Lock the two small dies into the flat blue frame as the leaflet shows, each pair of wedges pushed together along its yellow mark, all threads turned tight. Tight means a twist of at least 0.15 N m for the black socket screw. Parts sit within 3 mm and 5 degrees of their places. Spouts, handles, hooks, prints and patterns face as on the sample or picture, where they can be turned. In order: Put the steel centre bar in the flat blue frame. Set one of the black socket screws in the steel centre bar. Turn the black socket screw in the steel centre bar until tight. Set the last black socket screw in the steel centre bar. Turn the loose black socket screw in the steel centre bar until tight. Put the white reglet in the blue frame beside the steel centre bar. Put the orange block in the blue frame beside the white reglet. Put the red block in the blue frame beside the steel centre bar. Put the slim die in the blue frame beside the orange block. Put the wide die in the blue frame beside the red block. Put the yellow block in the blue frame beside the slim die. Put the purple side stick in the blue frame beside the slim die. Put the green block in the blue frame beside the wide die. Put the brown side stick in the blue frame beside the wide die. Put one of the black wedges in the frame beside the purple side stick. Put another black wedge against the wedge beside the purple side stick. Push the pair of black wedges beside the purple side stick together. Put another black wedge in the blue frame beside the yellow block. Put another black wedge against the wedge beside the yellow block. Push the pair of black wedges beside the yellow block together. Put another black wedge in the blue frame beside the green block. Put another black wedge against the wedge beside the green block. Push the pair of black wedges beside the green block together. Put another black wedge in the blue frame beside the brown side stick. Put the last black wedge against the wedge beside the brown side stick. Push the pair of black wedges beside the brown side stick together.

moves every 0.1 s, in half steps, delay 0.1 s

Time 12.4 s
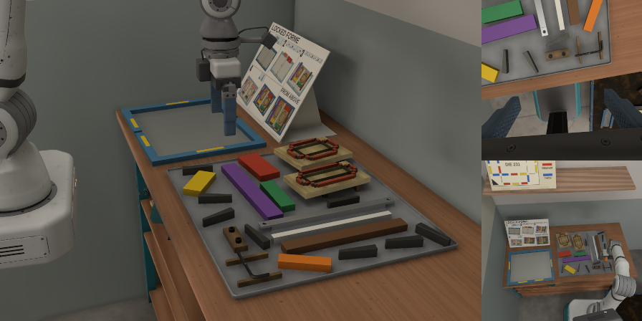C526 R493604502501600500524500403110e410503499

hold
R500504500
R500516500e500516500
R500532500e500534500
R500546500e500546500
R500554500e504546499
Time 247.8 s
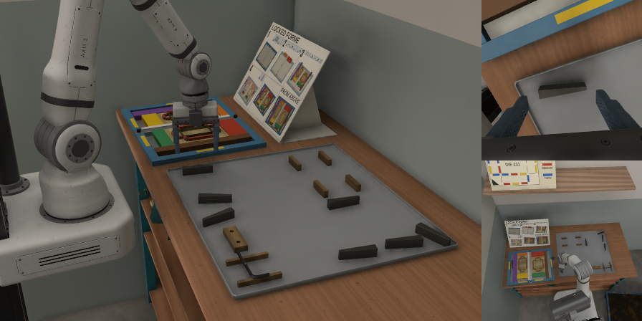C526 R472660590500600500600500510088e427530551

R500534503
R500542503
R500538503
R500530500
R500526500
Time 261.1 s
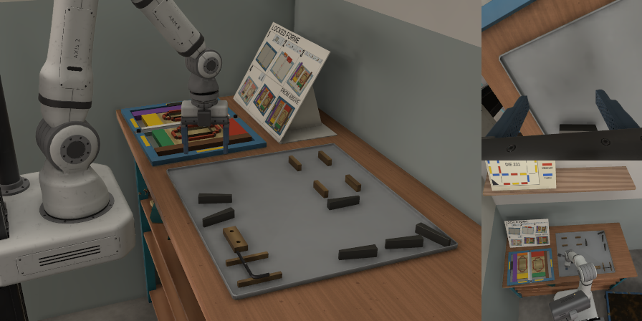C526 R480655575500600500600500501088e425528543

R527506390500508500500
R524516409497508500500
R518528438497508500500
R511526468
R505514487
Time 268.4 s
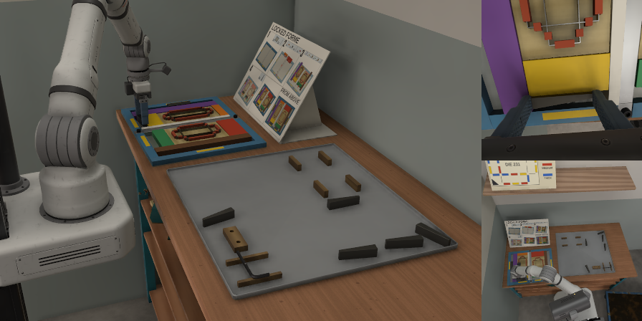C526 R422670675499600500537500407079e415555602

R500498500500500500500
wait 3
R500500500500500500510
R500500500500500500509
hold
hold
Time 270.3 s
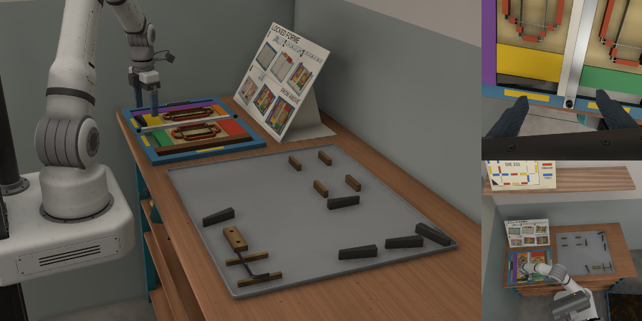C526 R432658654500600500564500423088e417540583

R549496392500466500500
R549496392500466500500
R550496391499466498500
R550496391499466498500
R549496392499466498500
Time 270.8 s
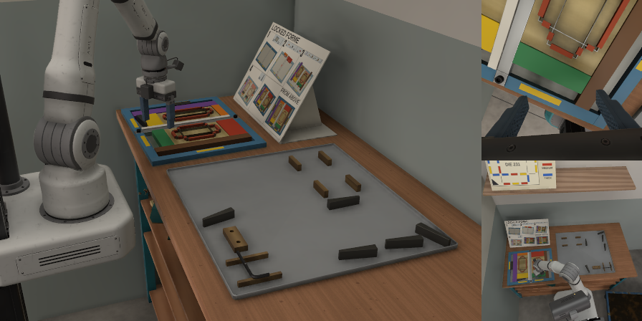C526 R443657630500600500582500442088e420534569

R549496392498468501500
R549498392498468501500
R550498391500468500500
R550496391499466498500
R550496391499466498500
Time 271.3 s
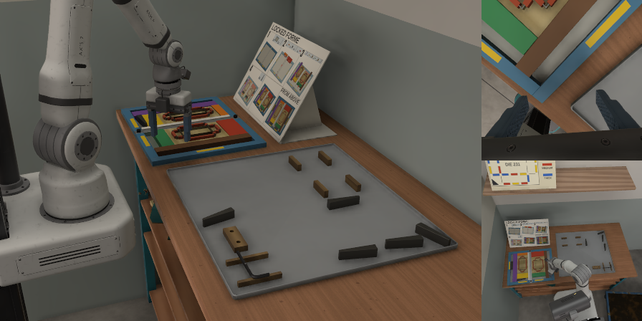C526 R455656602499600501595501468088e420529552

R551496393497466500500
R551496393499466498500
R551496393499466498500
R550498391499466498500
R550498391498468501500
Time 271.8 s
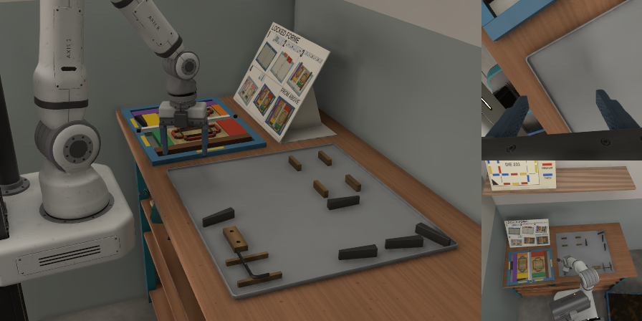C526 R468655572500600501600500500088e416527539

R551496393498468501500
R551496393499466498500
R553496391499466498500
R553498391499470498500
R554500393497472500500
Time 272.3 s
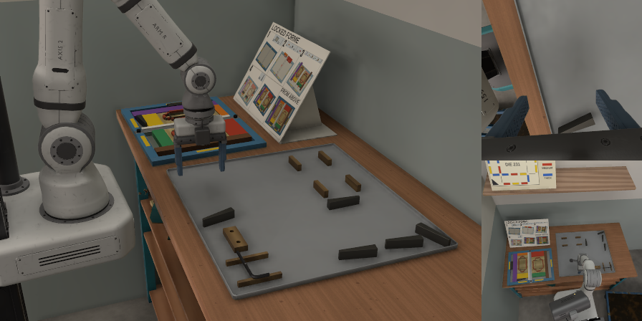C526 R481655545500600501596500528088e419527535

R551506395497470500500
R545512407499470498500
R533524435499470498500
R519528465499474498500
R508520487
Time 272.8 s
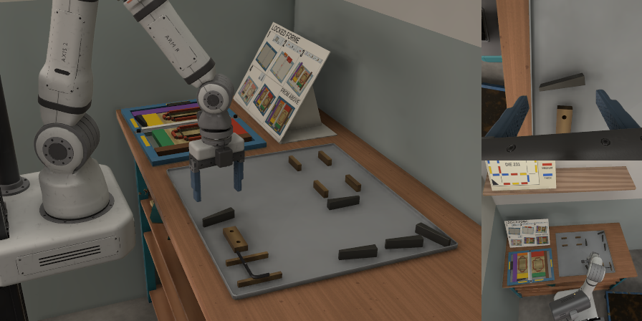C526 R489658526500600501587500549088e428529532

R504506495
hold
hold
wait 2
R502516499
R502534499
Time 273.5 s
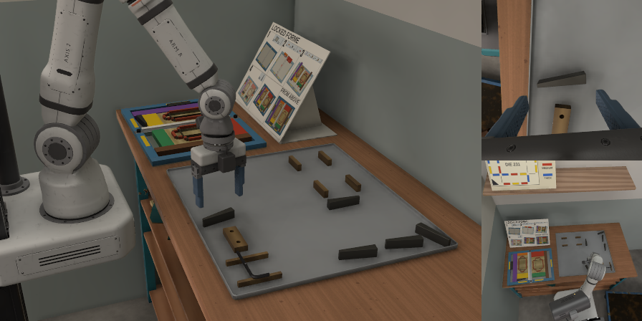C526 R490660525501600500585499552088e432529531

R502542499
R500538500
R500530500
R500526500
hold
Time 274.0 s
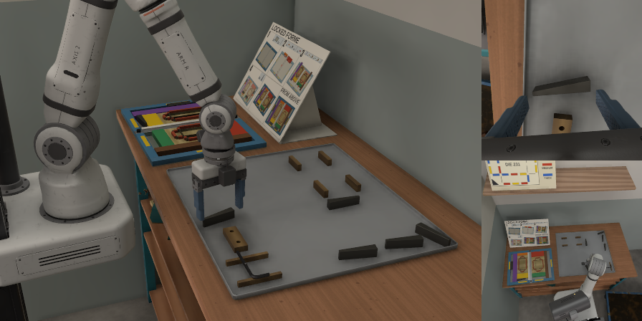C526 R490668525500600500585500552088e439532530

R500506500
R500500500500500500500
hold
hold
R500498500500500500486
hold
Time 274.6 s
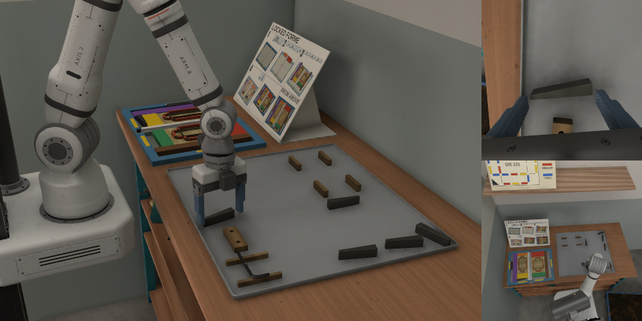C526 R490670525500600500585500552088e441532530

hold
hold
hold
hold
R500486500500500500493
R500462500500502500500
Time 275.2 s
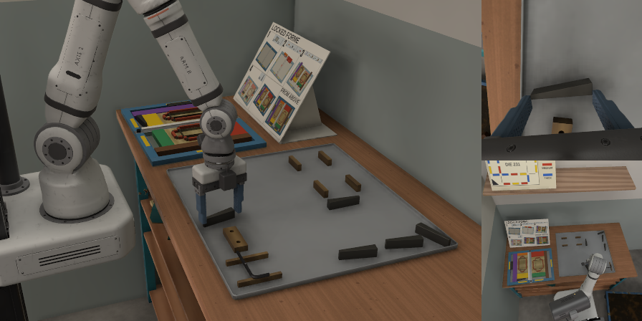C526 R490670525500600500585500552079e441532530

R499438506500512500500
R493426515500524500500
R479436539500532500504
R465456571500532500500
R451480596498532501500
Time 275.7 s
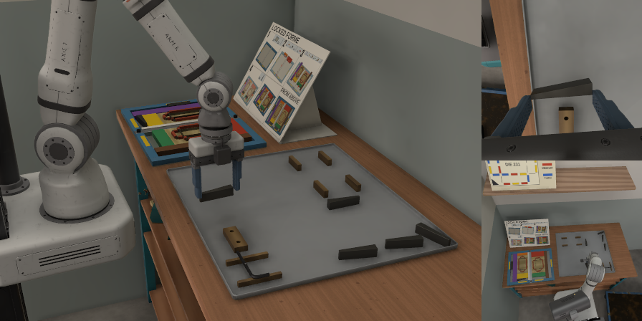C526 R486655533501600500594499535079e423528533

R447492606501532502500
R446500607501532502500
R446500607500534500500
R445500610500534500500
R445500610503534500500
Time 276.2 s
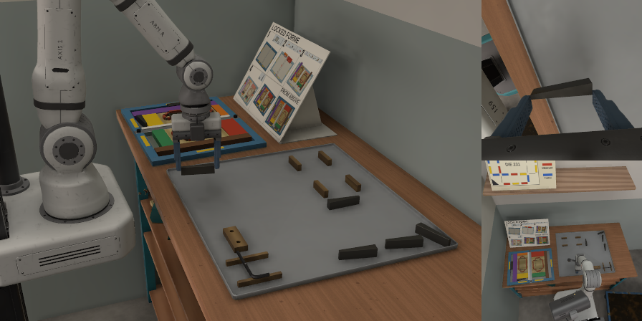C526 R473654560501600499600500507079e415527536

R444500608503534500500
R446502607501534502500
R447500609500534500500
R448500610500534500500
R446500611502532499500
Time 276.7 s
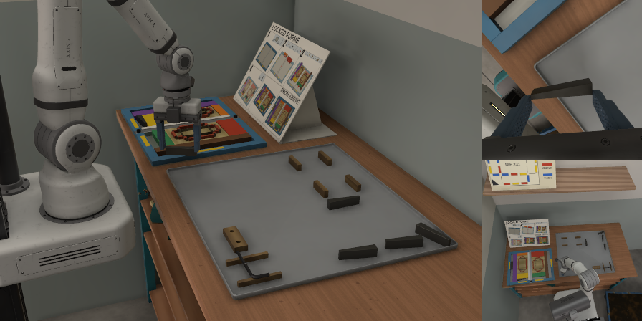C526 R460654587501600499597499477079e416527542

R445502610503532500500
R445502610503534500500
R445500610501534502500
R445500610501534502500
R445500610500534500500
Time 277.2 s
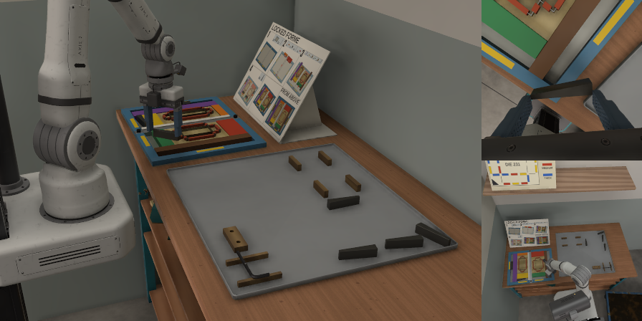C526 R447654611500600499588499453079e418529552

R447502609500534500500
R446502611502534499500
R446502611503534500500
R446500611503534500500
R448502610501532502500
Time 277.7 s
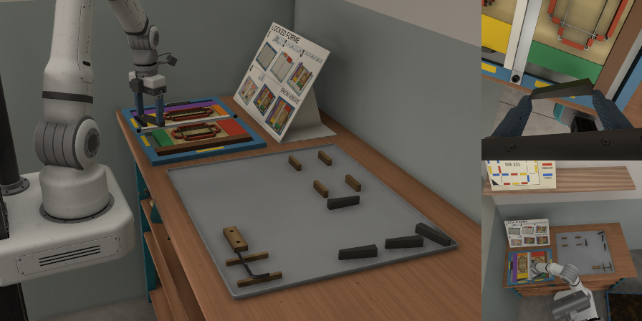C526 R433654641500600499568499427079e417535573

R446504611500530500500
R446510607500530500500
R448520600500534500500
R461530579503534500500
R479540549503530500500
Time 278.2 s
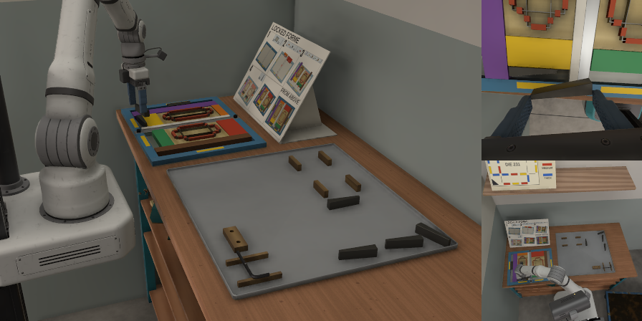C526 R420658666500600499545499411079e413545591

R491536521502520499500
R499520506500510500500
hold
hold
hold
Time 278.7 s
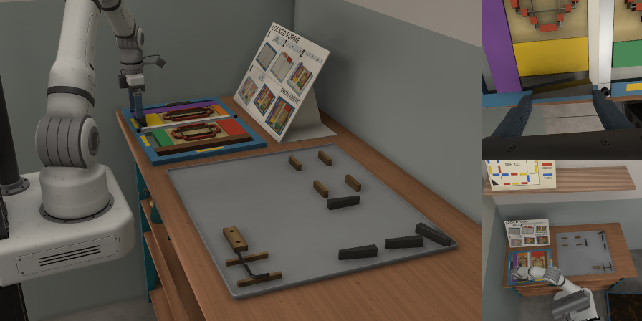C526 R419662669500600499537500407079e413548595

R500506500
R502514499
R502520499500502500500
R500518500
R499516498
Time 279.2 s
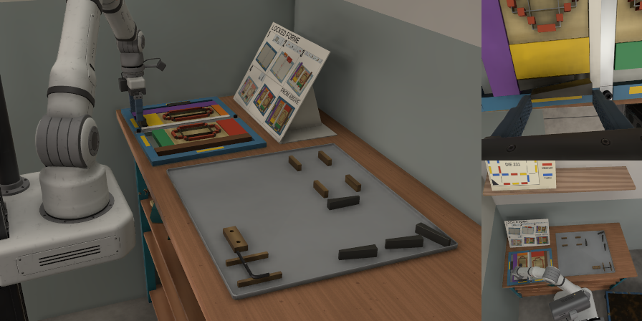C526 R419665669500600499536500407079e413549596

R499516498
R500518500
R500516500
R499510498
R496504498
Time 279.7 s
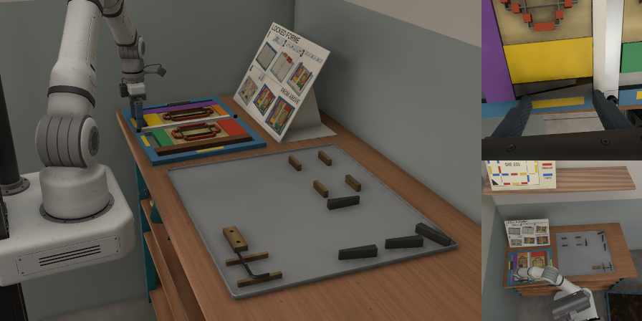C526 R419670669500600499536500407079e413551599

hold
hold
hold
R499500498500500500513
hold
hold
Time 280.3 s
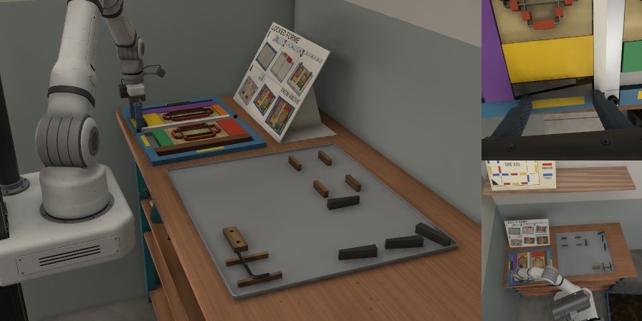C526 R418670669500600500536500407087e413551599

hold
hold
R497498500
R496498498
hold
hold
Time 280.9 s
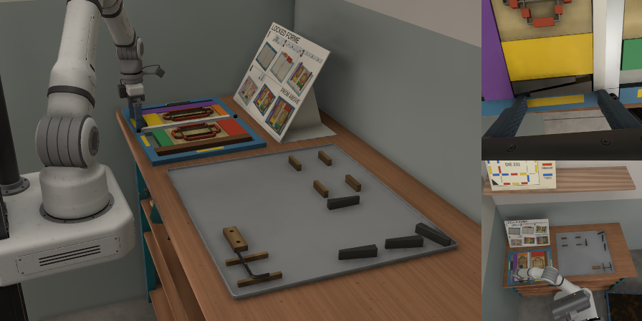C526 R418670668500600499536500407092e413551599

hold
R498500504500500500515
R496500508
R495502511
R496500512
R503500510
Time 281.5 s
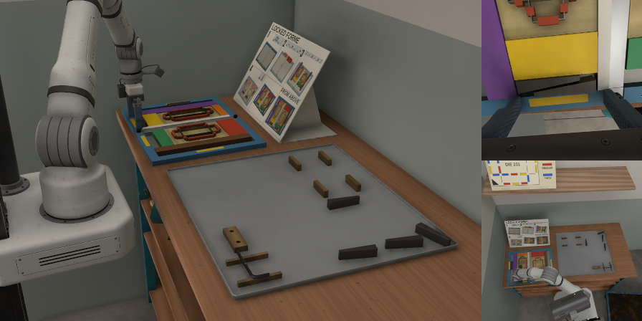C526 R417670670500600499536500407107e412551599

R509500509
R517500507
R523500508
R516500506
hold
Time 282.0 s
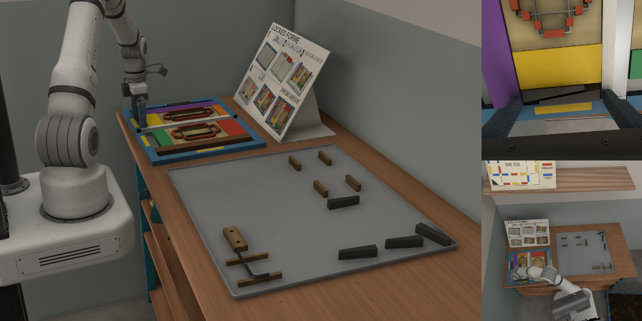C526 R421670672500600499536500407107e414553601

hold
R500500500
hold
R500500500500500500469
R501500502
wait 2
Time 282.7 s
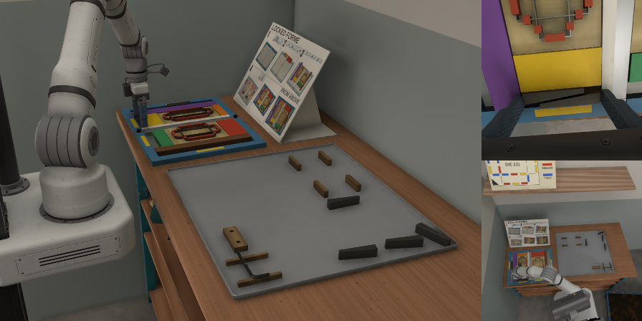C526 R421670672500600500536500407093e414553601

hold
hold
hold
hold
R500500500500500500495
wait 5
R500500500500500500510
R500500500500500500508
hold
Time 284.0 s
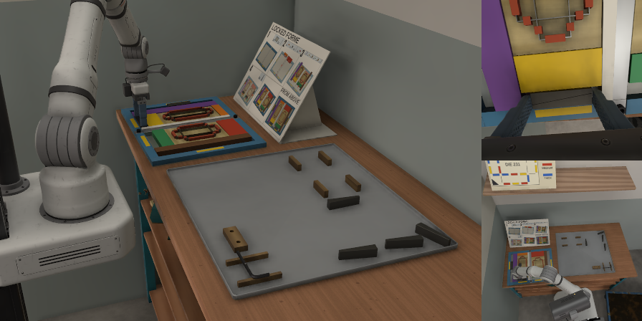C526 R421670672500600500536500407084e414553601

hold
R498498501
R498496501
R498480501
R498456501502498499500
R516442484
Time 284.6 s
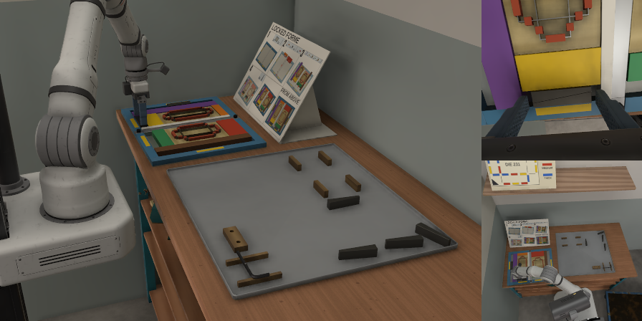C526 R421666672500600500536500407088e414551599

R544444459502498496500
R573460436501498494500
R586478424501496494500
R590492419502496496500
R592498418502498496500
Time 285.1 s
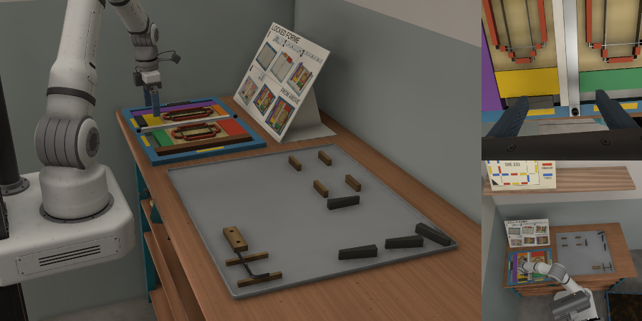C526 R435658660503600501539500408088e418543588

R590498416502498496500
R590498419501498494500
R592498418501498494500
R592498418501498494500
R592498418501496494500
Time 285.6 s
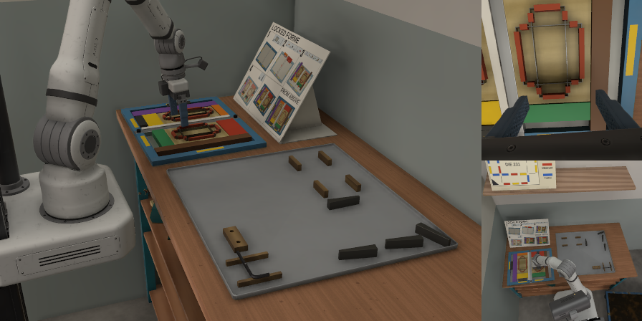C526 R460657637507600504541500409088e426537573

R590498419
R590498419501498494500
R590498419501498494500
R592498418501498494500
R593496420502498496500
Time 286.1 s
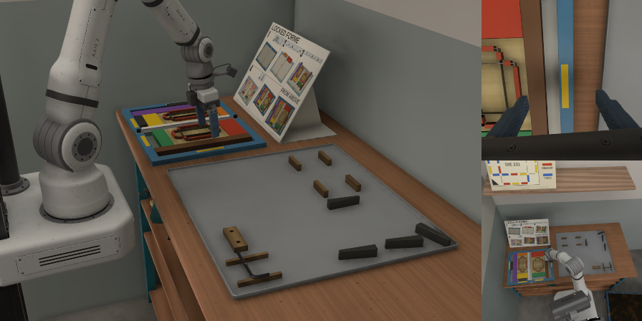C526 R481657618511599505543500410088e432535564

R592498418502498496500
R590498419501496494500
R590498419501498494500
R591498421501498494500
R593500420502498496500
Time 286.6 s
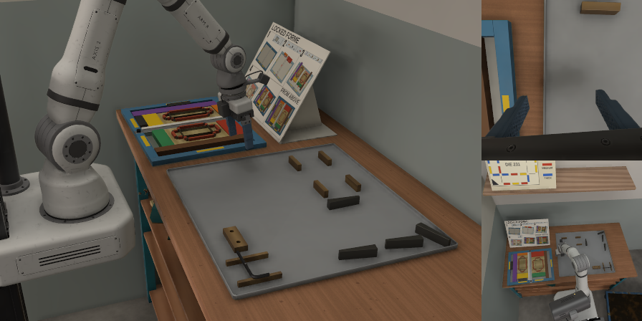C526 R506657596514599507545500411088e441535555

R593498420502498496500
R592498418501498494500
R590498419501496494500
R591498421501496494500
R593500420502498496500
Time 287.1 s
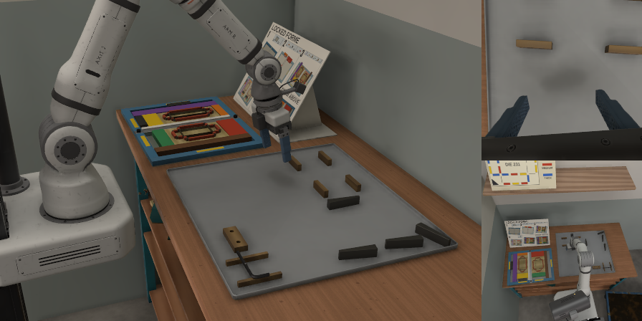C526 R526656577517598509547500412088e449537549

R592498418504498495500
R590498419503498493500
R590498419501498494500
R591498421501498494500
R593498420502498496500
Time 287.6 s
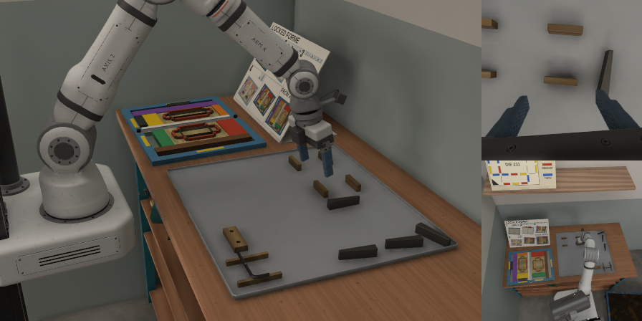C526 R552656555521597512549500413088e464544539

R590498419502498496500
R590498419502498496500
R590498419503498493500
R592498418503498493500
R592498418501498494500
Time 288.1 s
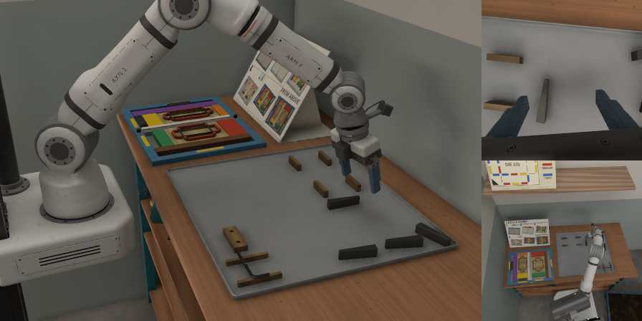C526 R574655534524596515551500414088e478556529

R593500420502496496500
R591500421502498496500
R590502419502498496500
R587506422501498494500
R574516435503498493500
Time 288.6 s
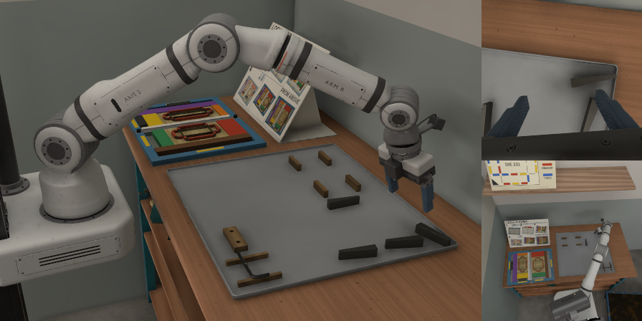C526 R597656514526595517553500415088e493576519

R550528457
R525526477502498496500
R510514493
R503502498
hold
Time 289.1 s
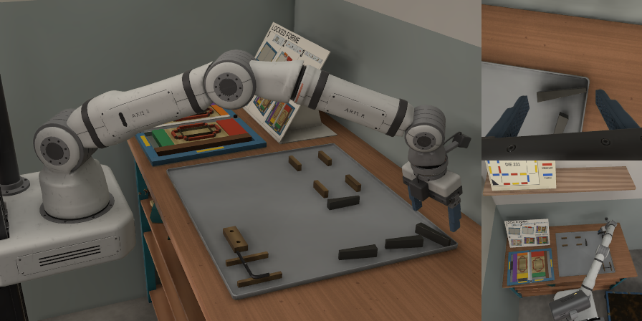C526 R604660508528594519555500416088e498587515

hold
R502516503
R506530508
R507540510500498500500
R506534508
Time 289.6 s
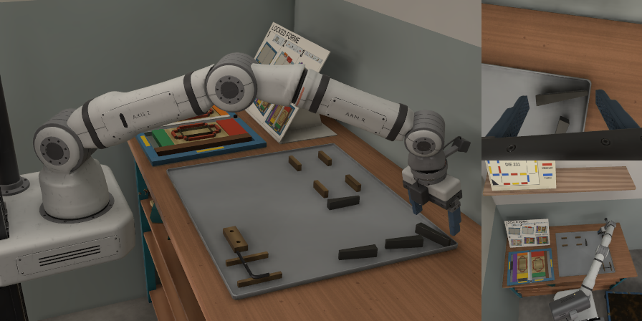C526 R605665509528594519555500416088e499590515

R502528503
R500524500
R499518498
hold
hold
